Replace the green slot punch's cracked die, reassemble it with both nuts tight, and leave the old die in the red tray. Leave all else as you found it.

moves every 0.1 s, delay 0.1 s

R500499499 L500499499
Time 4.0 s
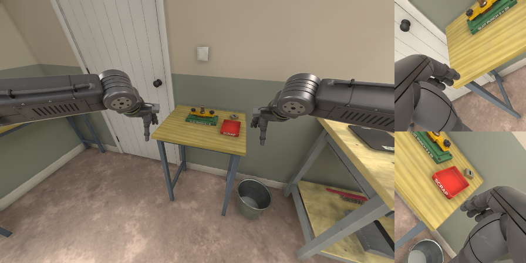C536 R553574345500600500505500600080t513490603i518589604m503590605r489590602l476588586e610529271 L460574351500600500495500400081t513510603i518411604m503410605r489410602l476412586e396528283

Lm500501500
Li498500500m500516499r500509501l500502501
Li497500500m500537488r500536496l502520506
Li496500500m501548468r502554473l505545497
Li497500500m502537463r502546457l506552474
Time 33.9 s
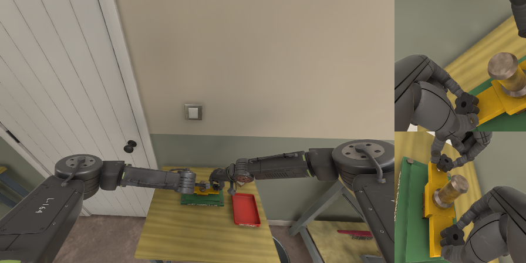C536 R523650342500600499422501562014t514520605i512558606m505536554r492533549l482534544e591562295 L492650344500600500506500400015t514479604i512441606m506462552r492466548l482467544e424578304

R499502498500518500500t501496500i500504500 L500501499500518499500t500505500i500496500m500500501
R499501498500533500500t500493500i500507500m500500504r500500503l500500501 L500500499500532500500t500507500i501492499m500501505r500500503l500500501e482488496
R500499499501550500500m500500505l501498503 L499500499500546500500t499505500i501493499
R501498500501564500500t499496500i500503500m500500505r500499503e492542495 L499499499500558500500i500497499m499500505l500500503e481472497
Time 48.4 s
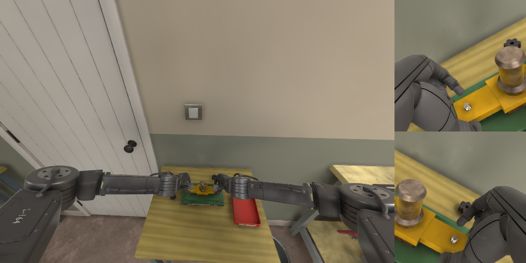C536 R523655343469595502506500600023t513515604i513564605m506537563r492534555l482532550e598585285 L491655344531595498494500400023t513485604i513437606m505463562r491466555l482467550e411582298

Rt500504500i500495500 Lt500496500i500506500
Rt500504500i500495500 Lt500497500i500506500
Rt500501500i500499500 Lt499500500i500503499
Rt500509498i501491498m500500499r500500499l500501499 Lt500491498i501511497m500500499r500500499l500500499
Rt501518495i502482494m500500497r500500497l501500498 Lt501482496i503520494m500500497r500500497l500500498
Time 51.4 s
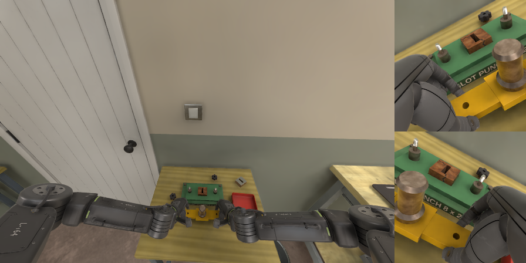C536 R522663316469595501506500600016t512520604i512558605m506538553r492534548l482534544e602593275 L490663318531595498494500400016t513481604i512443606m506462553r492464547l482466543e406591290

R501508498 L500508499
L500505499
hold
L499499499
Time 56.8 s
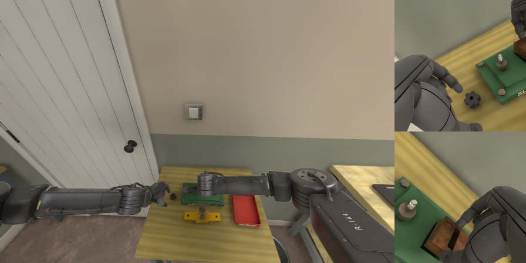C536 R508651343500600500506500600003t513527602i514549603m506537553r492534549l482534544e576583298 L469646327531595498494500400030t513490604i513432605m506463563r492466555l482467550e389573281

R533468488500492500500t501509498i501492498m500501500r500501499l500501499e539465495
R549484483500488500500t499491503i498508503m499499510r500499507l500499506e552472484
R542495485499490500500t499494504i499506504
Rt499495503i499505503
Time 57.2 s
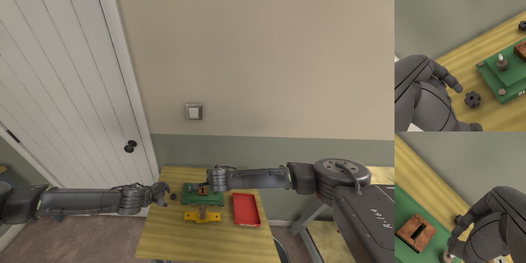C536 R519643340500600501496499600003t513527603i513550604m505536560r492533553l482533548e589574294 L469646327531595498494500400030t513490604i513432605m506463563r492466555l482467550e389573281

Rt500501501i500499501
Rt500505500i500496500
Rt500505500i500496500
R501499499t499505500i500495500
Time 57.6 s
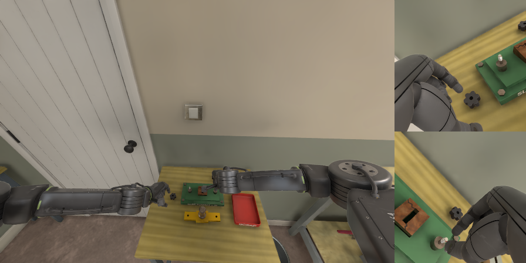C536 R521643339500600500494500600000t513530604i514548605m505536563r492534555l482533550e592573293 L469646327531595498494500400030t513490604i513432605m506463563r492466555l482467550e389573281

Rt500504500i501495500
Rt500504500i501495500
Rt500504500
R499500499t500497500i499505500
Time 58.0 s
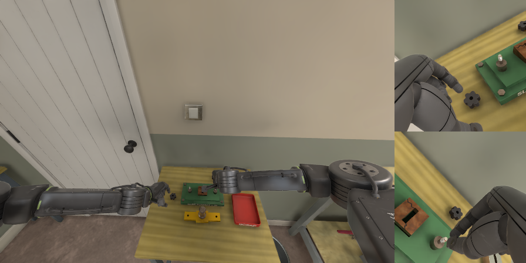C536 R522643339500600500494500600000t513533605i514543606m505536563r492534555l482533550e592573293 L469646327531595498494500400030t513490604i513432605m506463563r492466555l482467550e388573281

R495502500501501500500t500491500i498512500
R492504501502502500500t500485500i498517500
R489505502503503500500t500482500i499520499
R488505502504503500500t500481499i500520499
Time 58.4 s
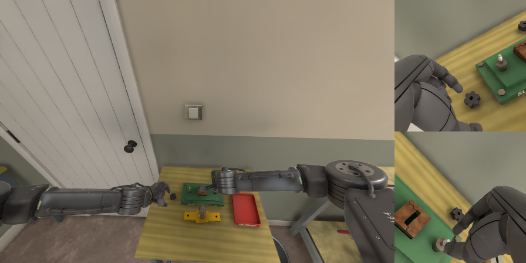C536 R519644339500600501496499600014t513520605i513558606m505536563r492534555l482533550e589575294 L469646327531595498494500400030t513490604i513432605m506463563r492466555l482467550e388573281

R487505502504503500500t500486500i500515500
R487506502504503500500t500491500
R487506502504503500500t500496500i500503500
R488506502503503500500
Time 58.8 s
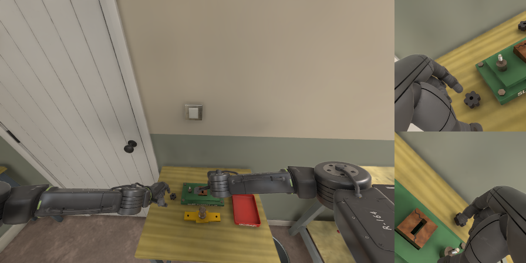C536 R515646341500600505499495600035t513507605i513572606m505536563r492534555l482533550e585578296 L469646327531595498494500400030t513490604i513432605m506463563r492466555l482467550e389573281

R488506502503503501500
R488506502503503501500
R488506502504503500500
R487506502504503500500
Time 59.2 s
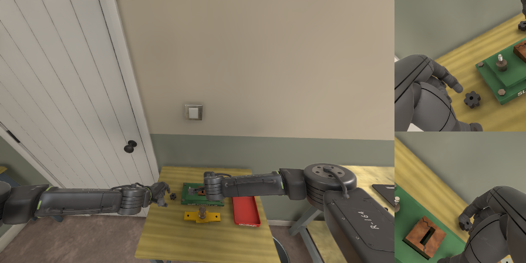C536 R511648342500600509503491600035t513506605i513572605m505536563r492534555l482533550e581581297 L469646327531595498494500400030t513490604i513432605m506463563r492466555l482467550e389573281

R488507502e484506504
R490508502503502500500
R494511501
R497511500
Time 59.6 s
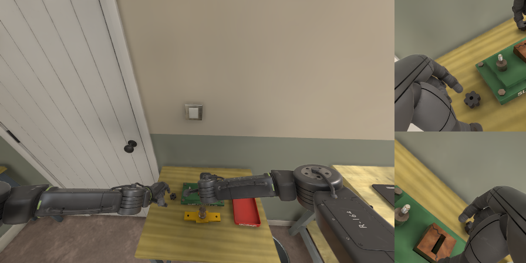C536 R508651343501599512505488599035t513506605i513572605m505536563r492534555l482533550e576583298 L469646327531595498494500400030t513490604i513432605m506463563r492466555l482467550e389573281

hold
hold
hold
hold
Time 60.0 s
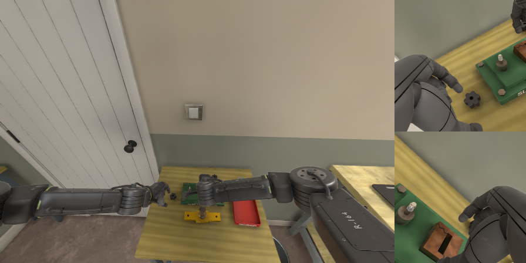C536 R507653343501599512505488599035t513506605i513572605m505536563r492534555l482533550e575584298 L469646327531595498494500400030t513490604i513432605m506463563r492466555l482467550e389573281

R501504499
R501508500
R501512500
R501513501t500503500i500498500
R501513500t500505500i500496500
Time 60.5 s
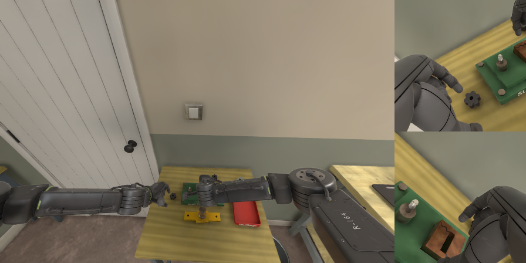C536 R507655343501599512505488599035t513506605i513572605m505536563r492534555l482533550e574586297 L469646327531595498494500400030t513490604i513432605m506463563r492466555l482467550e389573281

R501512501t500505500i500495500
R501508500t500505500i500495500
Rt500504500i500495500
Rt500504500i500495500
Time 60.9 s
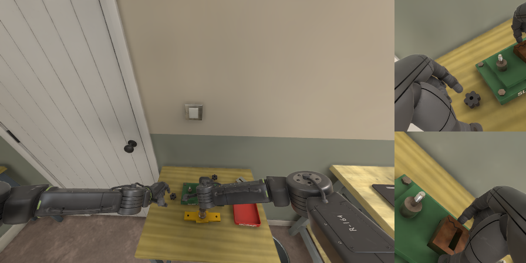C536 R508659344501599512505488599027t513511605i513567605m505536563r492534555l482533550e574588297 L469646327531595498494500400030t513490604i513432605m506463563r492466555l482467550e389573281

Ri500495500
Rt500504500i500495500
Rt500504500i500499500
Ri500496499
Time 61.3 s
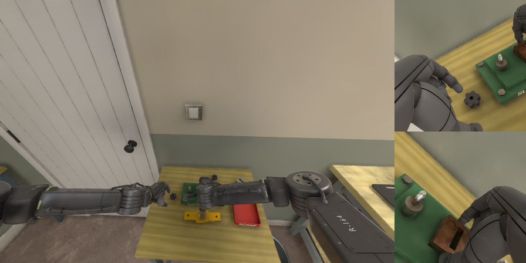C536 R508659344501599512505488599024t513513605i513563606m505536563r492534555l482533550e574588297 L469646327531595498494500400030t513490604i513432605m506463563r492466555l482467550e389573282

Rt501512498i501489498m501500498r500501498l501500499
Rt501519496i502482495m501500497r500500497l501500498
Rt501521495i502481495
Rt501521495i502481495m500500497r500500498l501500498
Rm500500497r500500498l500500498
Rr500500498
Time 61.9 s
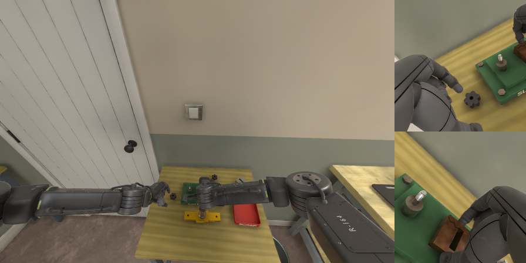C536 R508659344501599512505488599021t512514604i512561605m506536558r492534552l482533547e574588297 L469646327531595498494500400030t513490604i513432605m506463563r492466555l482467550e389573282

Rm500500497r500500498l500500498
R501498500
R501494500m500500497r500500498l500501498e500495502
R501489500e501492503
R501485499e503489503
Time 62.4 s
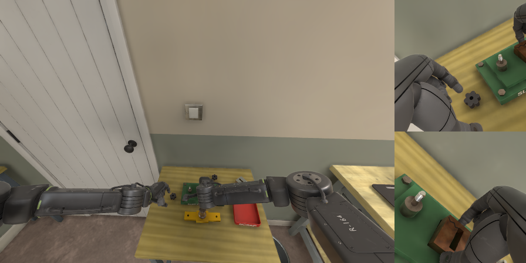C536 R508658343501599512505488599021t512515604i512561605m506536555r492534549l482534544e574587297 L469646327531595498494500400030t513490604i513432605m506463563r492466555l482467550e389573281

R501478499499499500500m500501499r500501498l500501499
R501470499499498500500
R503465499498496500500
R505463497497495500500
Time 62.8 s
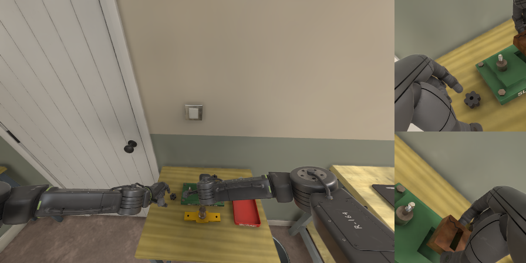C536 R508651343501599511504489599022t512515604i512561605m506537554r492534548l482535543e576583298 L469646327531595498494500400030t513490604i513432605m506463563r492466555l482467550e389573281

R515469494496493500500e523476499
R529479490495492499500m500501499r500501499l500500499e533478493
R542489486494490499500e544481485
R551496483494489499500e549484478
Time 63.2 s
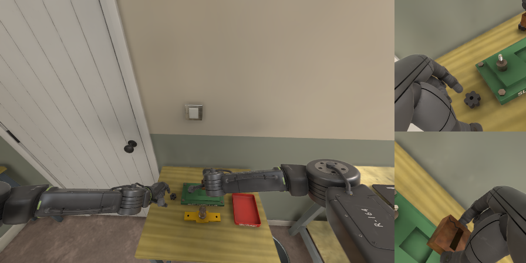C536 R515643341501600506495494600022t512515604i512561605m506538553r492535547l482535543e586575296 L469646327531595498494500400030t513490604i513432605m506463563r492466555l482467550e389573281

R555499481493489499500e551484473
R557501481493489499500e548484470
R557502481493489499500e546484467
R556502481493489499500e543484465
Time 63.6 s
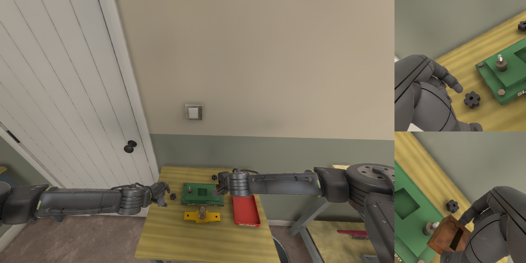C536 R532643335501600499482501598022t512515604i512561605m506538553r492535547l482535542e602571286 L469646327531595498494500400030t513490604i513432605m506463563r492466555l482467550e388573281

R555503481493489499500e539485464
R553504481493489499500e535485464
R545511485495491499500e525490472
R531521489496494500500
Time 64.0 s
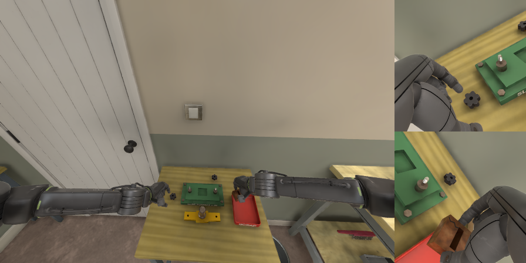C536 R549645329503600492471508595022t512515604i512561605m506538553r492535547l482535542e613566275 L468646327531595498494500400030t513490604i513432605m506463563r492466555l482467550e388573281

R517527493498497500500
R507526496
R503518498
R500510498
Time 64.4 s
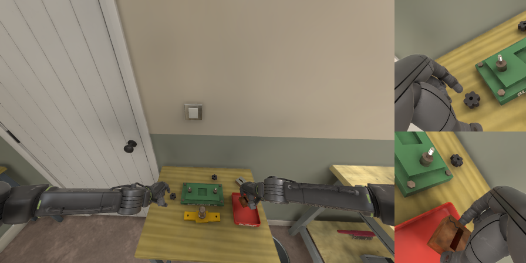C536 R554654327503599490468510594022t512515604i512561605m506538553r492535547l482535542e614569273 L469646327531595498494500400030t513490604i513432605m506463563r492466555l482467550e388573281

R500503499
hold
hold
hold
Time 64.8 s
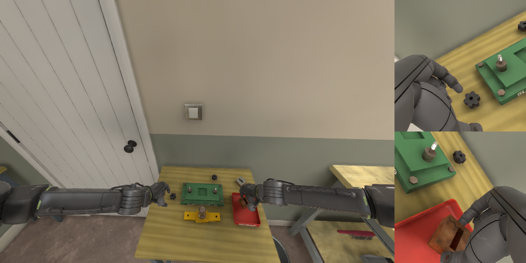C536 R554655327503599490468510594022t512515604i512561605m506538553r492535547l482535542e614570273 L469646327531595498494500400030t513490604i513432605m506463563r492466555l482467550e388573281

R500505499
R500512499
R500517499
R500518499
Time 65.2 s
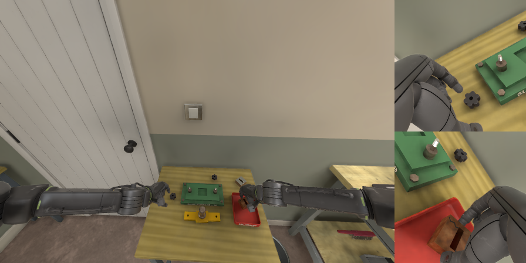C536 R554658327503599490468510594022t512515604i512561605m506538553r492535547l482535542e613572274 L469646327531595498494500400030t513490604i513432605m506463563r492466555l482467550e388573281

R500515499
R499512498
hold
hold
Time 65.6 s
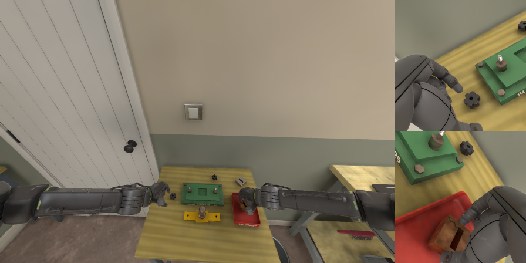C536 R554663327503599490468510594022t512515604i512561605m506538553r492535547l482535542e612574274 L469646327531595498494500400030t513490604i513432605m506463563r492466555l482467550e388573281

R500500499
hold
hold
hold
R500499499t501510498i502490498
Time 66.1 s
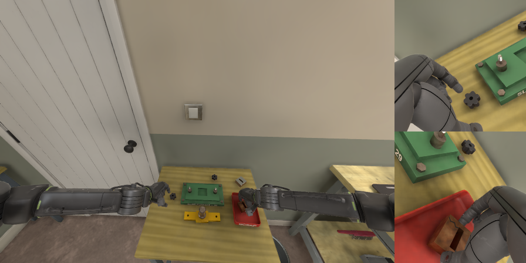C536 R554663327503599490468510594022t512515604i512561605m506538553r492535547l482535542e612575274 L469646327531595498494500400030t513490604i513432605m506463563r492466555l482467550e388573281

R500500499t500499500i500499500
Ri500501500
Rt500499500i499502500
Rt500499500i500502500
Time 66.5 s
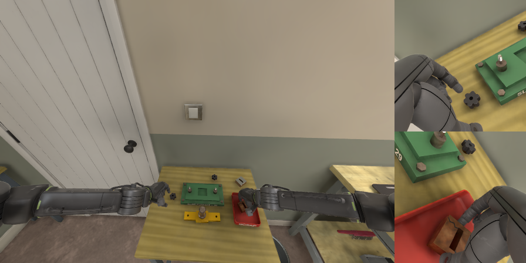C536 R554663327503599490468510594025t512513604i512564605m506538553r492535547l482535542e612575274 L469646327531595498494500400030t513490604i513432605m506463563r492466555l482467550e388573281

R500498499t500498500i500502500
R500491499t500493500i500508500m500499504r500500501l500499503
R500481500t500498500i500503500m500500505r500499505e503485501
R501466504t500494500i500507500m500500505l501499505e505477500
R502457511501498500500t500497500m500500505
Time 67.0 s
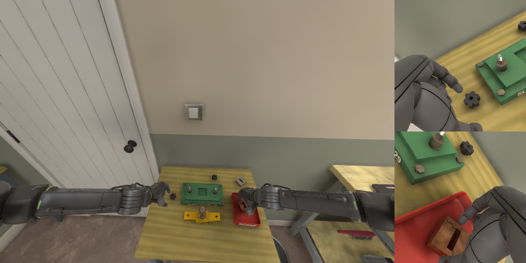C536 R554660328503599490468510594032t512509604i512569605m506538556r492535549l481534545e613572274 L469646327531595498494500400030t513490604i513432605m506463563r492466555l482467550e388573281

R505462527502494501500m500499504r500499505l500500503
R508474544504489502500t501499500m500499504
R510487557505486503500r500499502
R511495563505485503500r500500501l501499502e477491527
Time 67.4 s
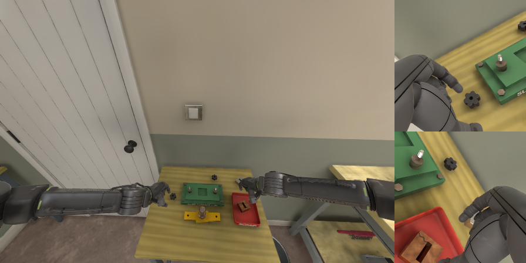C536 R556650337502600493461508592036t512506604i512573605m506537561r492533555l482534548e612565277 L469646327531595498494500400030t513490604i513432605m506463563r492466555l482467550e388573282

R510502561506486503500e472499530
R509508554506488502500e474510524
R506515537505492501500e479518517
R504518520e484519512
